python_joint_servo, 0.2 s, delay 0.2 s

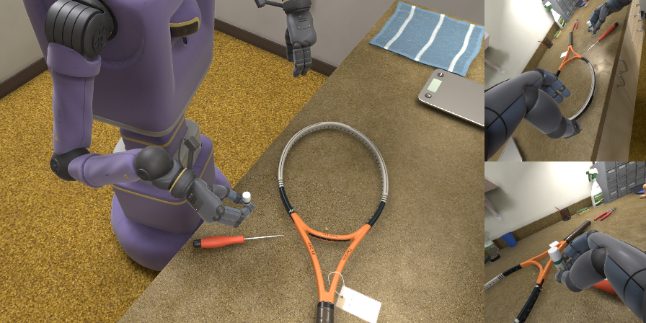R joints -5 26 25 125 27 -53 77, 480 -436 89, 76 45 -47, 53 -85 3, 8, tips 16 29 105, 26 52 107, 7 52 107. L joints 99 15 -86 95 -105 59 -152, 491 -67 174, 5 -3 -100, -55 83 -5, 44, tips 17 -10 105, 26 -70 106, 7 -70 106. Torso joints 366. Camera 606 -848 777, -19 59 -78, 95 30 0
right.servo_j([-0.093, 0.460, 0.435, 2.190, 0.468, -0.930, 1.340])
right.gripper.move(0.008)
right.move_thumb(0.016, 0.029, 0.105)
right.move_index(0.026, 0.052, 0.107)
right.move_middle(0.007, 0.052, 0.107)
left.servo_j([1.720, 0.261, -1.495, 1.652, -1.830, 1.032, -2.660])
left.gripper.move(0.044)
left.move_thumb(0.017, -0.010, 0.105)
left.move_index(0.026, -0.070, 0.106)
left.move_middle(0.007, -0.070, 0.106)
torso.move(0.366)

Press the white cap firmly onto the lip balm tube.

right.servo_j([-0.050, 0.410, 0.575, 2.101, 0.312, -0.966, 1.399])
right.gripper.move(0.000)
right.move_thumb(0.020, 0.063, 0.087)
right.move_index(0.026, 0.028, 0.092)
right.move_middle(0.007, 0.038, 0.100)
left.servo_j([1.720, 0.259, -1.495, 1.650, -1.829, 1.033, -2.661])
